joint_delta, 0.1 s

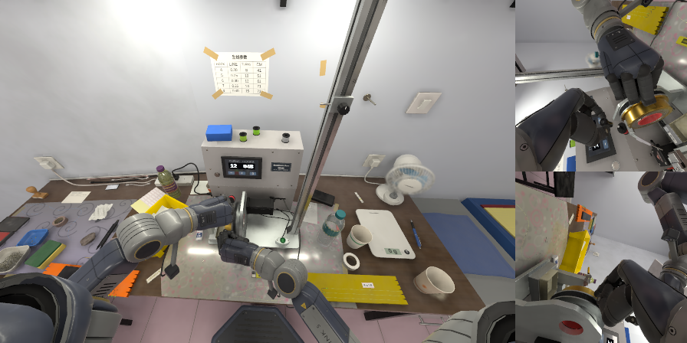R joints -27 -16 -15 113 -139 29 63, 351 111 959, 85 36 -38, -34 93 12, 0, tips 21 44 80, 18 45 123, 6 43 75, -10 40 66, -22 39 59. L joints 93 48 -107 138 48 -48 -59, 396 119 1046, 77 0 -63, -5 100 -6, 5, tips 16 -32 124, 17 -58 125, 7 -45 62, -10 -43 56, -22 -42 51. Torso joints 641. Base. Head 3 46. Camera 111 5 1504, 70 3 -72, 5 -100 0

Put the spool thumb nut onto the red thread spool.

R500500500500499500501500t500500499i500501500m500500500r500500501l500500500 L507504478482502525477495t502485495i502516494m500500500r500500500l500500500 B500500500 E500500
